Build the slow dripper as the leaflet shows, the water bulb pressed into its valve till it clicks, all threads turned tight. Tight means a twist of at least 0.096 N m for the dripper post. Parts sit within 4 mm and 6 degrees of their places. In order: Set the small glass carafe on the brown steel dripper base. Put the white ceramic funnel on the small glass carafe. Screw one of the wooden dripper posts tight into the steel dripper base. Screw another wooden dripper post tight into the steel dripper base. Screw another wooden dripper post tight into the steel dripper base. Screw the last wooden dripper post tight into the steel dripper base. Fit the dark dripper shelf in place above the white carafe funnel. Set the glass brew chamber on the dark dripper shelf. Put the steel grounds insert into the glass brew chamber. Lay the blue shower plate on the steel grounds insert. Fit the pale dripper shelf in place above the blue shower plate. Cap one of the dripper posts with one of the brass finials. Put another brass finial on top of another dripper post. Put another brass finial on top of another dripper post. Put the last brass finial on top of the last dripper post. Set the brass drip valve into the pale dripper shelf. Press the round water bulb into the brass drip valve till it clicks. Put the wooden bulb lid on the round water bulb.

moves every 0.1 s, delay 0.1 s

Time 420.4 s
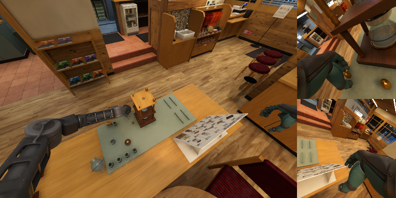C551 R632600299500600501532499595062t515508625i523585626m506585626r490541566e635572188 L453697365492600502473500404035t515478624i523428625m507428625r490460566e397599284 E513552

L500500500t500496500i500503500m500505500
hold
Li500503500m500505500
Lt500497500i500503500m500505500
Lm500505500
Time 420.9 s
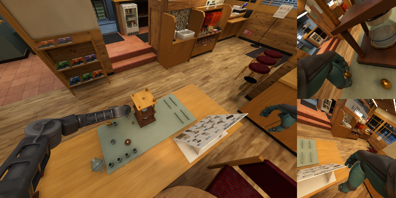C551 R632600299500600501532499595062t515508625i523585626m506585626r490541566e635572188 L453697365492600502473500404027t515474624i523431625m507433625r490460566e397599284 E513552

Lt500497500i500503500m500505500
Lt500497500i500503500m500505500
Lm500505500
Lt500497501i500503501m500505500
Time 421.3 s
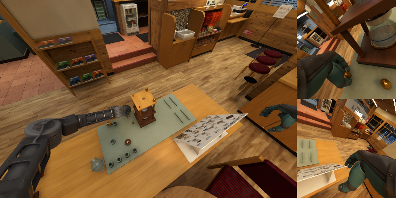C551 R632600299500600501532499595062t515508625i523585626m506585626r490541566e635572188 L453697365492600502473500404020t515471624i523435625m507439625r490460566e397599284 E513552

Lt500497501i500503501m500505500
Lt500496500i500504500m500501500
Lt500500499i500506500
Li500506500
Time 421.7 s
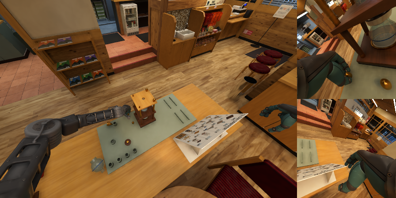C551 R632600299500600501532499595062t515508625i523585626m506585626r490541566e635572188 L453697365492600502473500404013t516469625i523439626m507443626r490460566e397599284 E513552

Lt500495499i500501499m500503499
Lt501488497i499501498m499505498r500499499
Lt501484496i499503498m499506497r500500497
Lt501488497i499505498m499505498
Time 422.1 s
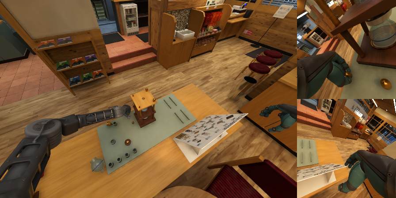C551 R632600299500600501532499595062t515508625i523585626m506585626r490541566e635572188 L453697365492600502473500404011t515468624i524440625m507444625r490460565e397599284 E513552

Lt501493498m500503499r500500497
L500492500i499508498r500500497
L500479500
L500464501m500501500r500500497e487478501
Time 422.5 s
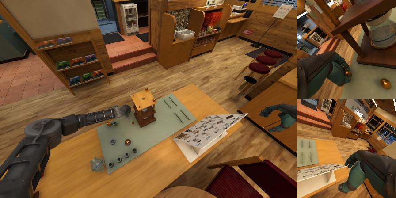C551 R632600299500600501532499595062t515508625i523585626m506585626r490541566e635572188 L453696364492600502473500404007t515465624i524439625m506447624r490460562e397599284 E513552

L500452501
L500445501t501493498r500499497
L500444500t501491498i498508497m500501499
L501444499t501490497i498509497m500502499r500499498
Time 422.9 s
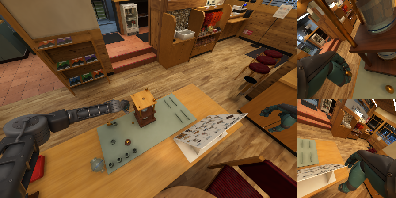C552 R633601297500600501532499595062t515508625i523585626m506585626r490541566e637572186 L454678362492600503473501404007t515465624i524439626m506447625r490459558e391590281 E513552

L502444500500498500500t502489497r500499499e489475497
L504444500500495500500t502491497i498508497r500499499
L507444500499493500500t502492498m500501500r500499499
L510445499499490500500t502494499i498507498m501500500r500499499
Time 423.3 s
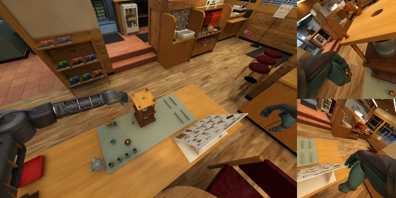C552 R633601297500600501532499595062t515508625i523585626m506585626r490541566e637572186 L455653362492600503476501403007t515465624i524439626m506447624r490458556e386579280 E513552

L513446499500487500500t502492498i499508498m500501500
Re500499500 L516447499500484501500t502492498e515479511
L519447499499482501500e521476513
L524453499500483500500
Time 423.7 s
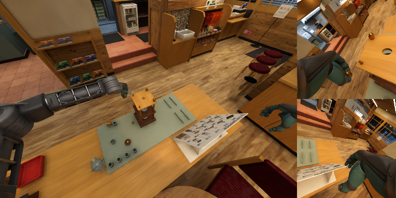C552 R633601297500600501532499595062t515508625i523585626m506585626r490541566e637572186 L460630361491600501494500400007t515465624i524439626m506447625r490457555e389572282 E513552

L529463498500484500500
L529479497500486500500
L523498498500491501500
L512514499500495501500t501493498m500500499
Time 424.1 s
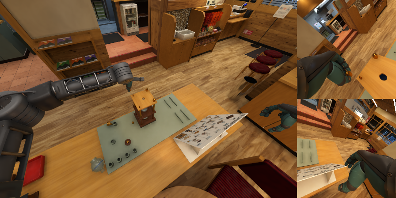C552 R633601298500600501532499595062t515508625i523585626m506585626r490541566e637572186 L471615361492600498518500402007t515466624i524440626m506447625r490457555e401566288 E513552

L504524499
L501522500
hold
L500502500
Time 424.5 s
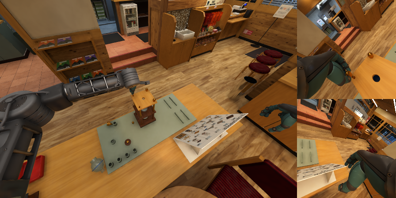C552 R633601297500600501532499595062t515508625i523585626m506585626r490541566e637572186 L474622360491600498522500403007t515465624i524440626m506447624r490457555e405569290 E513552

hold
hold
hold
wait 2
L499501500t503493498m500500501
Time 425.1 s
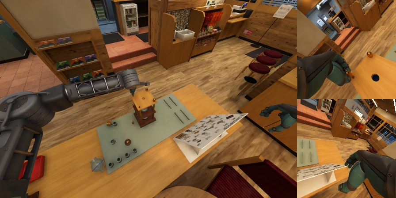C552 R633601297500600501532499595062t515508625i523585626m506585626r490541566e637572186 L474623360491600498522500402007t515465624i524440626m506446624r490457555e405569290 E513552

L499503500499500499500
L499505500
L499505500
L499505500
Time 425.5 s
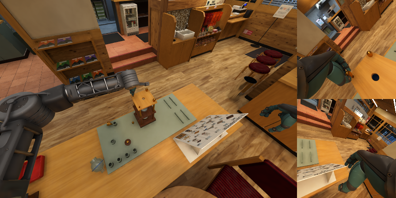C552 R633601297500600501532499595062t515508625i523585626m506585626r490541566e637572186 L474624360492600497522499402008t516466624i524440626m506446625r490457555e405570290 E513552

L499506500e500499500
L500506500
L500505500
L500505500
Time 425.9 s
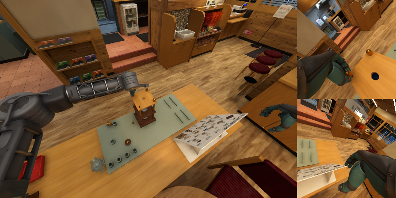C552 R633601298500600501532499595062t515508625i523585626m506585626r490541566e637572186 L474627360492600497522499403008t516466624i524440626m506446625r490457555e405570290 E513552

L500506500
L500506500
L500506499
L501504499
